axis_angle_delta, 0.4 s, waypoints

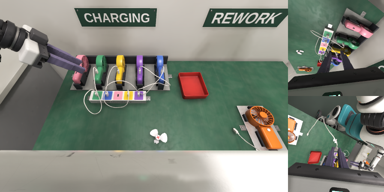R 245 -325 367, -5 57 -82, -27 78 56, 15. L 487 250 191, 29 -50 -82, 87 50 0, 38. Base. Head 0 58. Camera 138 0 530, 53 0 -85, 0 -100 0

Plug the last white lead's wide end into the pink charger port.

right position: -0.4 0.2 0.4; rotation: 0.08 0.90 -0.42 1.1; gripper: 0.0
left position: 0.0 0.0 0.0
base: 0.0 0.0 0.0
head: 0.1 0.0
